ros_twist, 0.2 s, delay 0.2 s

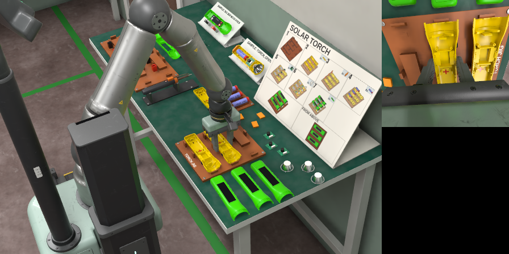R 94 -402 35, 0 0 -100, -2 100 0, 40. Camera -1019 140 1206, 70 -28 -66, -44 -90 -9

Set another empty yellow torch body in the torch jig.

twist: {linear: {x: 0.000, y: 0.000, z: 0.000}, angular: {x: 0.00, y: 0.00, z: 0.00}}
gripper: {position: 0.055}
